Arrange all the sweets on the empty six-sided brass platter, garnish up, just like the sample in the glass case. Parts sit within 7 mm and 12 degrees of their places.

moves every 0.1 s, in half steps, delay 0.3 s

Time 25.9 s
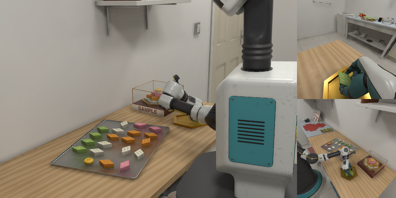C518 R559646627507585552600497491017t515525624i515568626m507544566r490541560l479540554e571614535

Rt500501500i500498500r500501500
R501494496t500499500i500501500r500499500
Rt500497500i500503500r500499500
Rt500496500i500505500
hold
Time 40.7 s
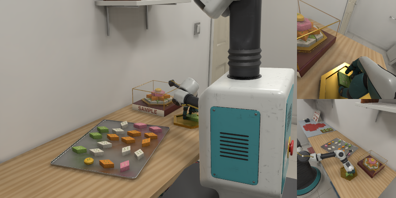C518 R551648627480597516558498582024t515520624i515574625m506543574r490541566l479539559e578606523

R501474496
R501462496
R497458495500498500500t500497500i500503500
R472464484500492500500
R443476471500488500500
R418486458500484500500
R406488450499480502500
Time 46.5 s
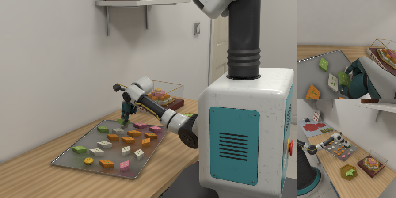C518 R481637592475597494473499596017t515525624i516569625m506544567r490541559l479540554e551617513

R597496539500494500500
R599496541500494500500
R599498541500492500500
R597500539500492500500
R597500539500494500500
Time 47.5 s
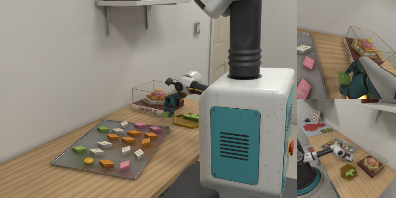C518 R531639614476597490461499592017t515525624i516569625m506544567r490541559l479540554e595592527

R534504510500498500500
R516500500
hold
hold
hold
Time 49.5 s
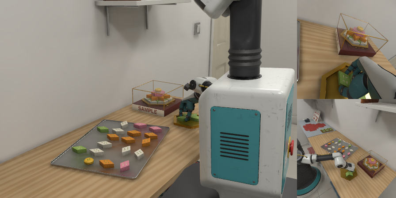C518 R546648621476596489458500591022t515521624i515572626m506544568r490541560l479540555e592593527

R501464493l500500502
R496458492t500497500i500503500m500500501r500500502
R472464487500504503500m500500501l500500501
R445476478499506504500t500497500
R419486469498508506500
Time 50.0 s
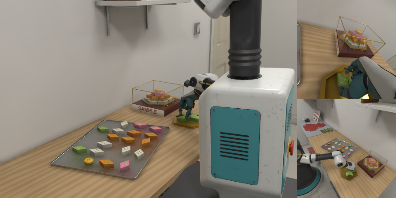C518 R545642621476596489458500591025t515520624i515575626m506543573r490540565l478539559e595589528

R405488468496510507500
R399490465496512507500
R399492465496512507500
R399494465498510509500
R400494467499510507500
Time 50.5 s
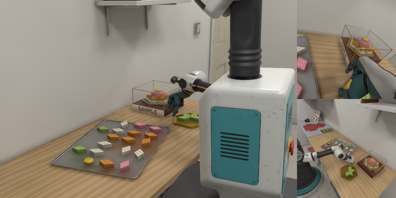C518 R525638614470595489466500594028t515517624i515577626m506543574r490540566l479539560e589597526

R399496465499510507500
R399496465498510509500
R400498467498510509500
R402498465499512507500
R402498465499512507500
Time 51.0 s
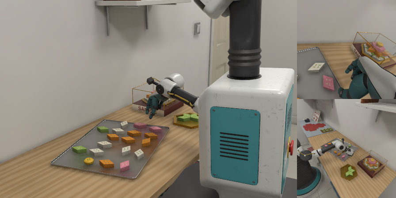C518 R497638606462592491475500597028t515517624i515577626m506543574r490540566l479539560e568610521

R403500466499510507500
R400502467499510507500
R400502467499510507500
R408502467499510507500
R421504470499510507500
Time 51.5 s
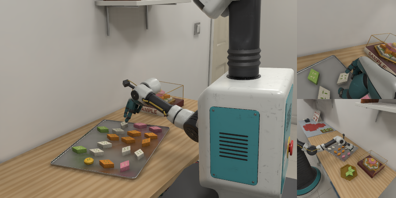C518 R467639597455589493486500599028t515517624i515577626m506543574r490540566l479539560e544613513

R437506476501508506500
R454504483502506504500
R476502491
R494498495
hold
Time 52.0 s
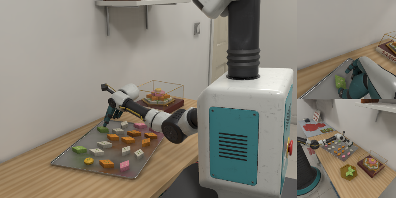C518 R450640591450587496492500600028t515517624i515577626m506543574r490540566l479539560e527610506

hold
hold
hold
R501514498499500502500
R500530500
R500532500
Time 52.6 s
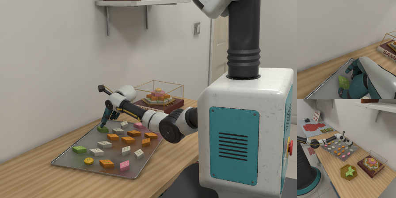C518 R449641591450587497492500600028t515517624i515577626m506543574r490540566l479539560e526610506

R500522497t500505500i500495500
R501510496
R503502497t500505500i500495500
R503498497t500504500i500494500
Rt500504500i500494500
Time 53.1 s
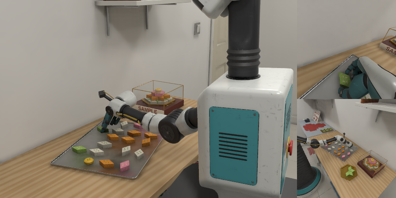C518 R449648592449586496492500600022t515521624i515573626m506543574r490540566l479539560e526610505

Ri500494500
Rt500501500i500497499
Rt500505499i500494498m500500498r500500498l500500498
R501488496m500500497r500500497
R501476496t500507499i500494499m500500497l501500497
R501462498i501494499m500500497r500500497
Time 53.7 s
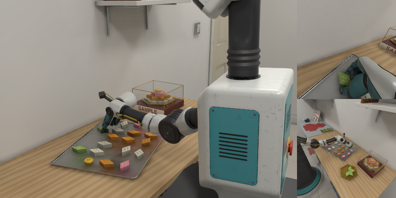C518 R449648592450586496493500600018t515523625i515568626m506543574r490540566l479539560e526610505

R506456499m500500497r500500497l501501498
R523462501500510500500m500500497l500500498
R547474503500522500500
R567484507500532500500m500500498r499501498l500501498
R576486509500536500500
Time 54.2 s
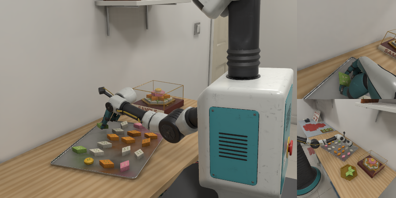C518 R450641592450586497493500600017t515524624i515568625m507544569r490540561l479540556e527610506

R578490510500538500500
R578492510500540500500
R578492510500540500500
R578492510500538500500
R579494511500538500500
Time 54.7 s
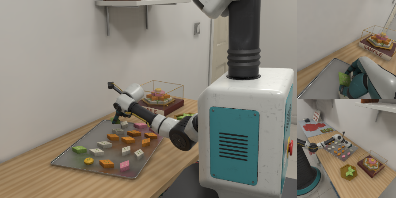C518 R468638595451586512524500597017t515524624i515568625m507544567r490541559l479541554e538618505

R576494511500538500500
R578494510501540498500
R578496510501540498500
R578496510500540500500
R576496511500538500500
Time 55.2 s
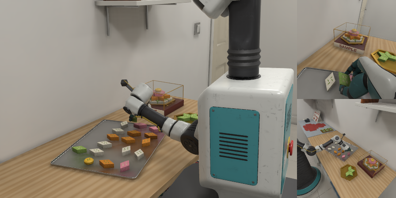C518 R491637600459586530560500580017t515524624i515568625m507544567r490541559l479541554e547621507

R576496511501538498500
R578498513501538498500
R576500511500540500500
R576500511500540500500
R576500511500538500500
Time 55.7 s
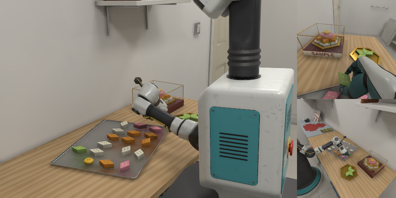C518 R510638603471586543582500557017t515524624i515568625m507544567r490541559l479541554e554621510

R576500511500538500500
R576502511501540498500
R574502512501538498500
R569502511500536500500
R563502508500532500500
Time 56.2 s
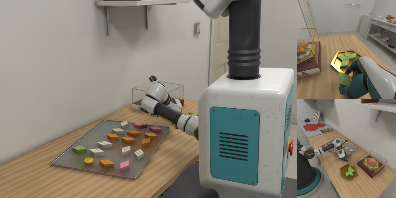C518 R533639608489585551598500521017t515524624i515568625m507544567r490541559l479541554e559617514

R550506505500526500500
R537506505500520500500
R520502501
hold
R501496496
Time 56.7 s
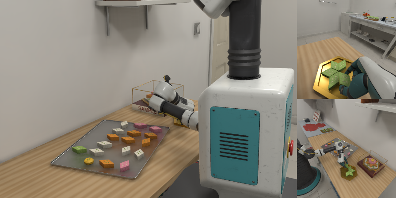C518 R548641611503585552600500494017t515524624i515568625m507544567r490541559l479541554e560613518

hold
R503498497
R503508500500502497500
R502520501
R500524500
R501518498
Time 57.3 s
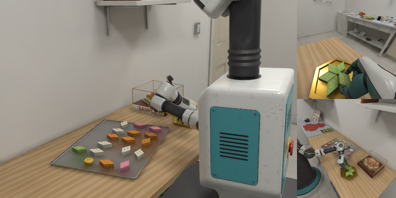C518 R549642611504585552600499493017t515524624i515568625m507544567r490541559l479541554e560613518

R503512500
R503504500t500505499i500496499r500501500
Rt500502500i500498500r500501500
R500494497t500499500i500501500r500499500
Rt500497500i500503500r500499500
